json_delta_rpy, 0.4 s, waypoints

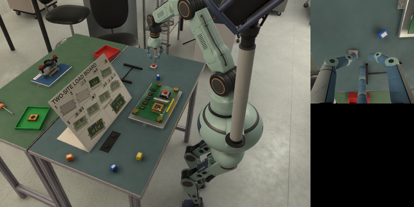R 396 -350 106, -1 1 -100, 69 73 1, 33, tips 0 -24 147, 22 12 146, -21 12 146. Base. Camera 106 986 987, 15 -71 -68, -98 -21 1

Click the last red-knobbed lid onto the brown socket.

{"arm": {"position": {"x": 19.5, "y": -42.3, "z": -41.9}, "rotation": {"roll": -0.4, "pitch": -0.3, "yaw": 0.0}, "thumb": {"thumb_x": 0.0, "thumb_y": 0.6, "thumb_z": 0.1}, "index": {"index_x": -0.5, "index_y": -0.4, "index_z": 0.0}, "middle": {"middle_x": 0.7, "middle_y": -0.3, "middle_z": -0.1}}}
